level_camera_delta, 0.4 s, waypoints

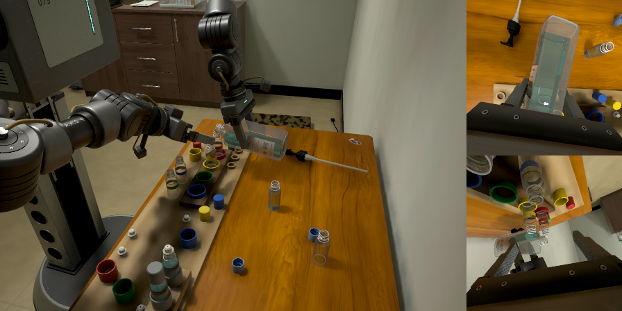R -111 449 793, 55 57 61, -75 0 67, 110. L 34 482 817, 28 95 -12, -40 0 -92, 59. Base. Camera 590, -1 55 84, 100 2 0

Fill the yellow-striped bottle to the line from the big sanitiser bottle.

R500500500 L500498500500500499494 B500500500
